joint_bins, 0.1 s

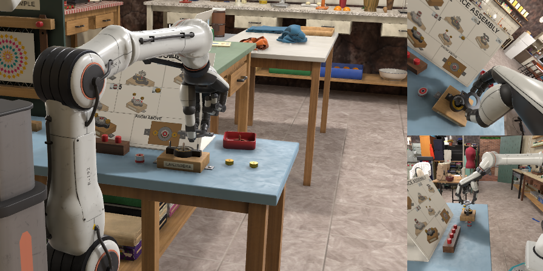R joints -3 -8 100 -6 61 -34, 581 78 898, 1 -1 -100, 96 29 0, 47, tips 22 31 177, 33 99 178, 9 99 178, -14 59 81, -31 59 73. Torso joints 187. Base. Camera -699 -725 1334, 82 50 -29, 53 -85 3

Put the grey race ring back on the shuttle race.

124 125 134 127 123 134 59 128 128 128 128 128 128 128 128 128 128 128 128 128 128 128 128 128 128 128
